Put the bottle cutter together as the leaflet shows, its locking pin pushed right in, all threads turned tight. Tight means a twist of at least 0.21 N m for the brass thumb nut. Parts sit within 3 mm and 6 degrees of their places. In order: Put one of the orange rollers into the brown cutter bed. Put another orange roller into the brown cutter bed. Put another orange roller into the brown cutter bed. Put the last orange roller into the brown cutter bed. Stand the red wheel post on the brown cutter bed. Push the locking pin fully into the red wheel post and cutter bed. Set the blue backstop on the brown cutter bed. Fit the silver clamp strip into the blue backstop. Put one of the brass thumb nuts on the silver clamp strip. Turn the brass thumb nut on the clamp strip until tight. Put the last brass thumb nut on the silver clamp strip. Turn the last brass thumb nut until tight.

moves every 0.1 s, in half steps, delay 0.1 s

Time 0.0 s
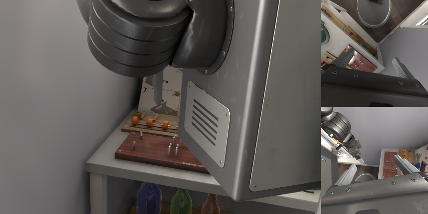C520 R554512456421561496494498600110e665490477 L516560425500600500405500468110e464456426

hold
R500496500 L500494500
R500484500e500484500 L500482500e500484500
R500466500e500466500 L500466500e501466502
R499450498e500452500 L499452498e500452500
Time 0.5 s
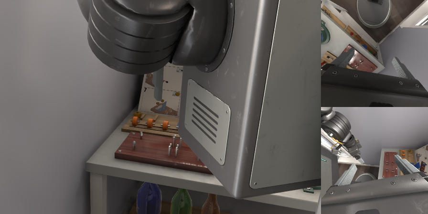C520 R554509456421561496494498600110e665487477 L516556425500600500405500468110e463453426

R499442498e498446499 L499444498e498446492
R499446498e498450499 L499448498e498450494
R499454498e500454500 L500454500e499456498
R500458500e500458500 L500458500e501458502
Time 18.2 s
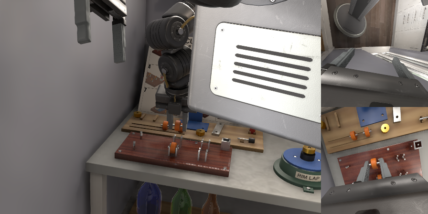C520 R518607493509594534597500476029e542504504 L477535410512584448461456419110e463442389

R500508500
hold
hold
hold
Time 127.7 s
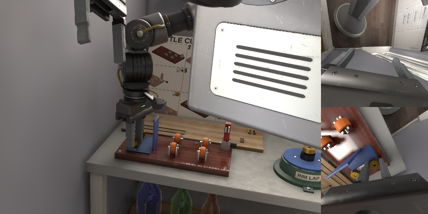C520 R488614483500600500428500430027e542523498 L477535410512584448461456419110e462443389

R498500501500516500500
hold
hold
R498500501500452500510e495484504
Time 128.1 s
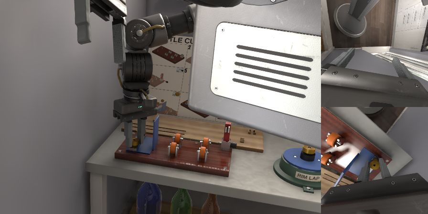C520 R488614483500600500420500441027e542524498 L477535410512584448461456419110e462443389

R498500501500402500509
R498500501500376500500
R500500500500374500500
R500498500500376500500e491470505
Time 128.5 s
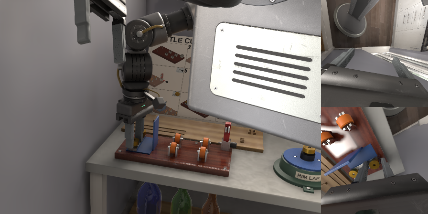C520 R488614483500600500471500404036e540519499 L477535410512584448461456419110e462443389

R502498499500374500500
R500498500500372500500
R499500498500374500500e485470500
R499500498500374500500
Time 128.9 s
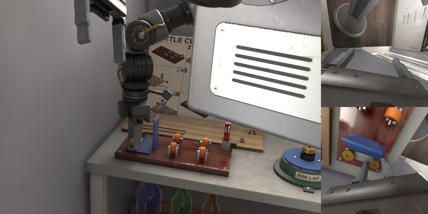C520 R488614483500600500555500417036e537514499 L477535410512584448461456419110e462443389

R500498500500374500500
R500498500500374500500
R500500500500374500500e480468495
R500500500500376500500
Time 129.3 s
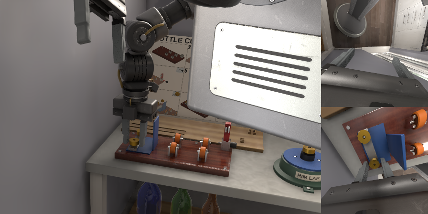C520 R488614483500600500599500489036e534508498 L477535410512584448461456419110e462443389

R500498500500374500500e489480497
R500498500500374500500e496492499
R500500500500376500500e500498500
R500500500500374500500e500502500
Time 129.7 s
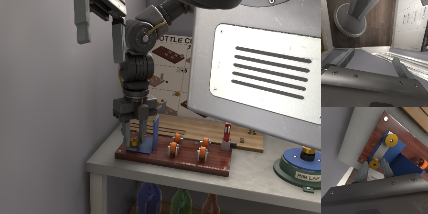C520 R488614483500600500572500570036e532505498 L477535410512584448461456419110e463443389

R500500500500374500500e500498500
R502500499499374498500e498498499
R499500498500376500500e500500500
R499500498500374500500e500502500
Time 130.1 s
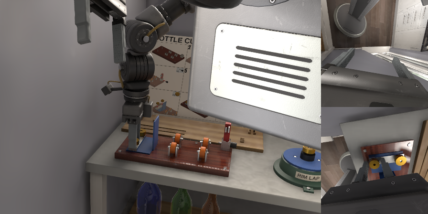C520 R488614483500600500492500600036e532505498 L477535410512584448461456419110e462443389

R500500500500374500500e500500500
R500500500500374500500e500502500
R500500500500374500500e502502501
R502500499499376498500e498498499
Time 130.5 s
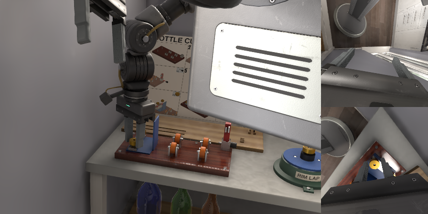C520 R488614483500600500419500558036e532505498 L477535410512584448461456419110e462443389

R502498499499382498500
R500498500500422500500
R498500501500468500500
R500500500500494500500
